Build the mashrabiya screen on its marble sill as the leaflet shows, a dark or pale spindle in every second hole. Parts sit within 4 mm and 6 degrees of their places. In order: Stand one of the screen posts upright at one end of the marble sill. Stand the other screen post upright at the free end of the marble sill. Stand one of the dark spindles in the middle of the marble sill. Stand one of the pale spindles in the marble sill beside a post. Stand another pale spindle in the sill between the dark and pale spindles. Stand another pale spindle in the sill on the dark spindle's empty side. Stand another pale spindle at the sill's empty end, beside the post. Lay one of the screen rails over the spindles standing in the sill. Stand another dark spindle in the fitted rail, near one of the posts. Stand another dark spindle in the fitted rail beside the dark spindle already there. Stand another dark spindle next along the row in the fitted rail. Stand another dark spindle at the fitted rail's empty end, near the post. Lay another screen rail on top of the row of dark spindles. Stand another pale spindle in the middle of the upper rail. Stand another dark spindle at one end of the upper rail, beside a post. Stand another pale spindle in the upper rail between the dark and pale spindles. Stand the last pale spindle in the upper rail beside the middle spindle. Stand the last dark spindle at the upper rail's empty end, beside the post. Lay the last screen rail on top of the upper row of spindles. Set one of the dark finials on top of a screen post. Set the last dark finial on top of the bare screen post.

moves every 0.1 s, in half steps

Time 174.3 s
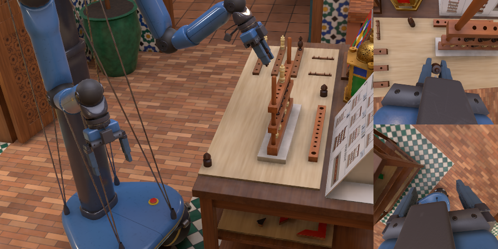C533 R424737551516596475416500446094e375716626 L550717660546585475452500412022e462710704

L470472396500508500500
L470470398500508500500
L472470398500508500500
L472470398500510502500
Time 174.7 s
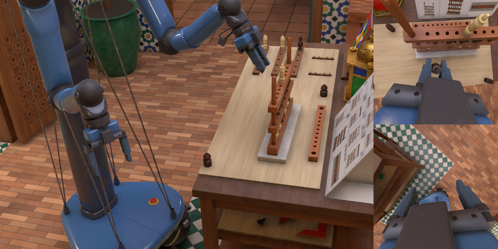C533 R424737551516596475416500446094e375716626 L544710637545585472447501415022e466706693

L470472396500510502500
L470470396498508500500
L472470396498508500500
L482474396500508500500
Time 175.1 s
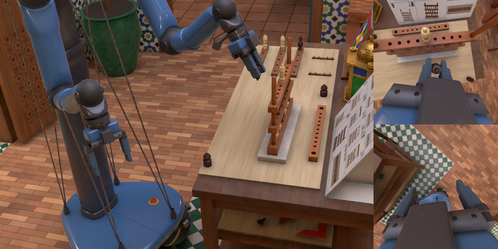C533 R424737551516596475416500446094e375716626 L537704613542585469441500419022e468700680

L500482397500506500500
L531494410498506500500
L556506426498504500500
L556512454
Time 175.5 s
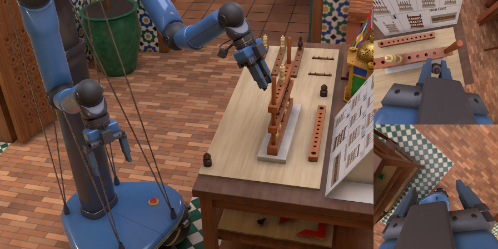C533 R424737551516596475416500446094e375716626 L542703593541586468438500422022e474689668

L544510479
L525504496
hold
hold
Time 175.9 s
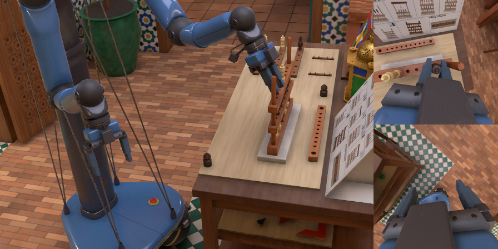C533 R424737551516596475416500446094e375716626 L549704590541585467438500422022e477685666

hold
hold
hold
L502510500
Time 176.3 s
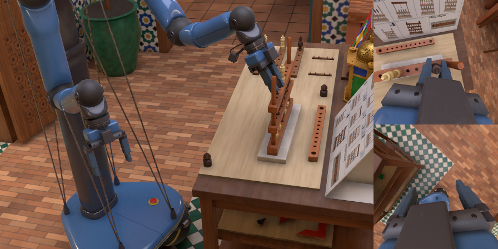C533 R424737551516596475416500446094e375716626 L548704590541585467438500422022e477685666

L502516500
L500518500
L500518500
hold
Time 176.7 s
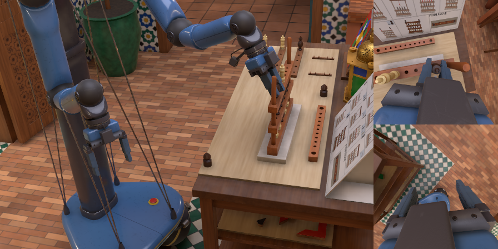C533 R424737551516596475416500446094e375716626 L549708590541585467438500422022e477686667

hold
L500500502
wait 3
L498500500500500500510
L498500500500500500506
L500500500
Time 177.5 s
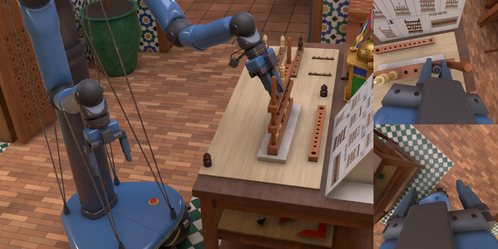C533 R424737551516596475416500446094e375716626 L549708590541585467438500422022e476686667

hold
hold
hold
L493494505
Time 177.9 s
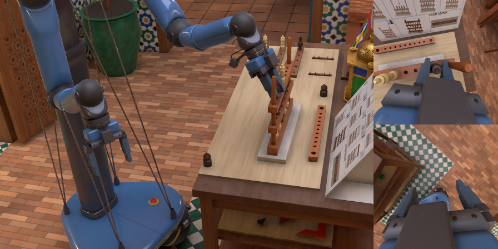C533 R424737551516596475416500446094e375716626 L549709590541585467438500422028e477686667

L482486513
L467476529
L450462547
L447464568500498500511
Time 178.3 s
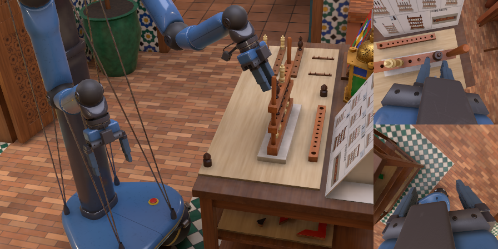C533 R424737551516596476416500446094e375716626 L542703596541585467438500422028e473691670

L462480589
L484500603500496500500
L502514606500494500500
L514524605502492500500
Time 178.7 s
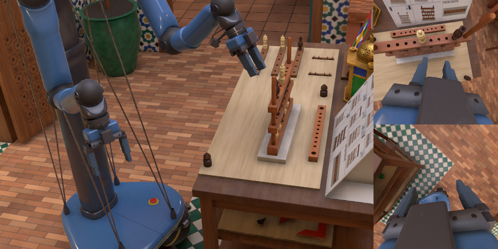C533 R424737551516596476416500446094e375716626 L537702617542585468440500420039e468701682

L516526606502492500500
L514526605500494500500
L512524605500494500500
L514524605502492500500
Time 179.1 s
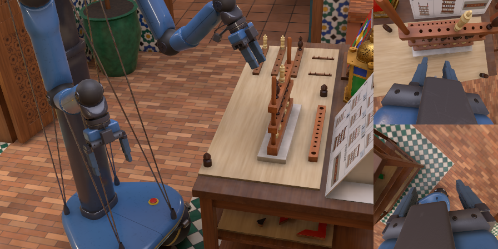C533 R424737551516596476416500446094e375716626 L540708641544585470444500417039e464707695

L514524605502492500500
L514524605500494500500
L514524603500494500500
L514524603500492500500
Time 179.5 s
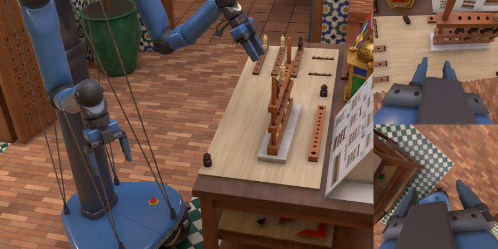C533 R424737551516596476416500446094e375716626 L543713664545585472449500414039e459711706

L512526605502492500500
L512526605502494500500
L514524603500494500500
L514524603500492500500
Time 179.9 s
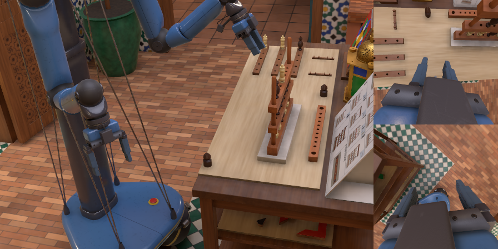C533 R424737551516596476416500446094e375716626 L546719687546585475453499412039e454713714

L512524603502492500500
L514524605502494500500
L514524605500494500500
L512524603500492500500
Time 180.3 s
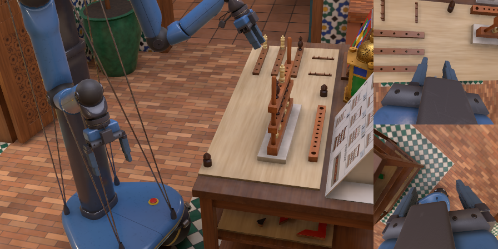C533 R424737551516596476416500446094e375716626 L549724710547585477457499410039e452714719

L512524603500492498500
L514524603502492498500
L514524605502492500500
L514522605500494500500
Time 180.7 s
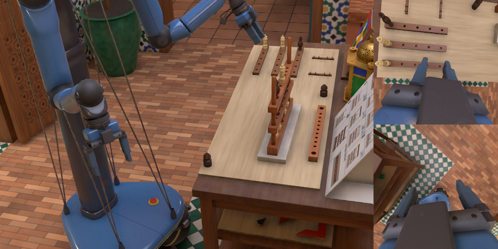C533 R424737551516596475416500446094e375716626 L552730733549585480462500407039e453713724

L514524605500494500500
L514524603502492500500
L512524603502492500500
L512526601502494500500
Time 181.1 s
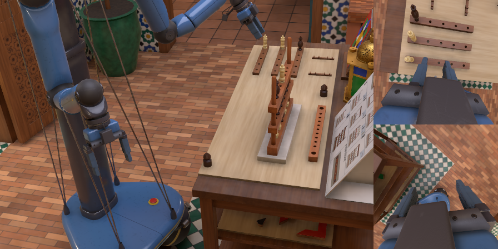C533 R424737551516596475416500446094e375716626 L555735757550585482467500406039e459711731

L511532597500494500500
L508536576500494500500
L505534545
L503524519502498500500
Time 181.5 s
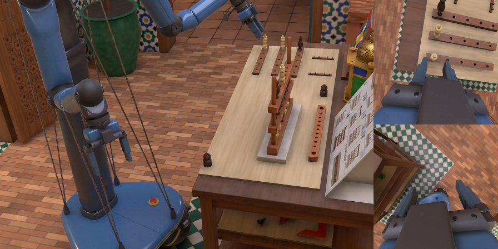C533 R424737551516596475416500446094e375716626 L556743773550585483470499405039e462708738

hold
hold
hold
L500500500
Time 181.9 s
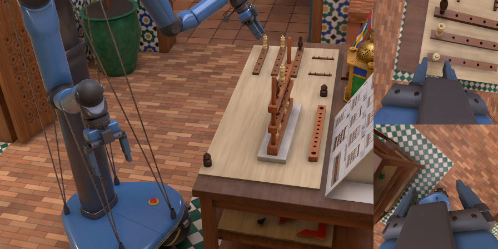C533 R424737551516596475416500446094e375716626 L557744774550585484471500404039e463708738

L502506498
L509516497
L517528495
L522538491
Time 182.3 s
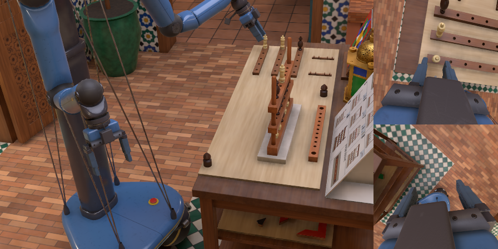C533 R424737551516596475416500446094e375716626 L559747773550585484471500404039e463708738

L522538491500500498500
L519532493
L513520496
hold
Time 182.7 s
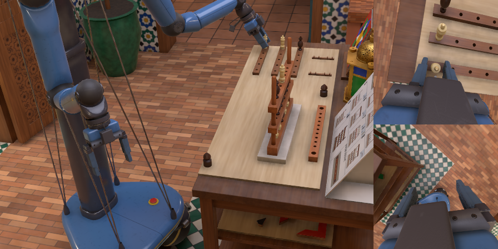C533 R424737551516596475416500446094e375716626 L563755771551585484470500404039e465707738

hold
L498498500500498500462
hold
L500500500500500500500
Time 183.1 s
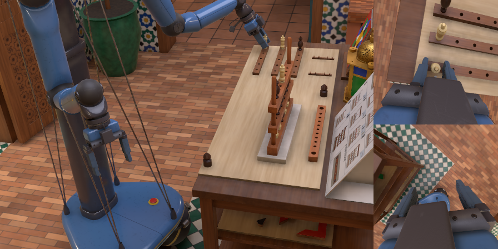C533 R424737551516596475416500446094e375716626 L563754771551585485471500404029e465708738

hold
hold
hold
hold
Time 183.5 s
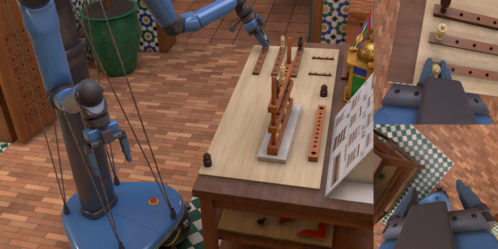C533 R424737551516596475416500446094e375716626 L563754771551585485471500404020e465707738

hold
L500486500
L500466498
L498440486
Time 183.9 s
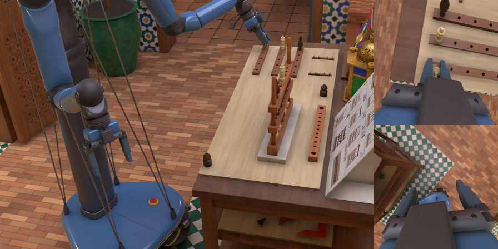C533 R424737551516596475416500446094e375716626 L563749771551585485471500404017e465708738

L495422469
L489432440500502502500
L487450415
L485464402502500502500
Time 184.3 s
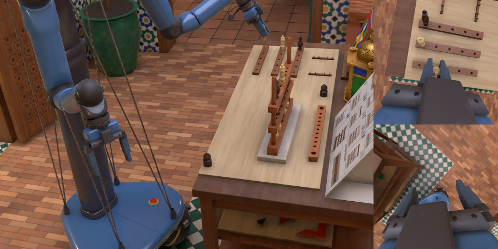C533 R424737551516596475416500446094e375716626 L560736756550585485471500404017e463709733

L484474396501500504500
L484476396
L484474398500502502500
L483476400500502502500
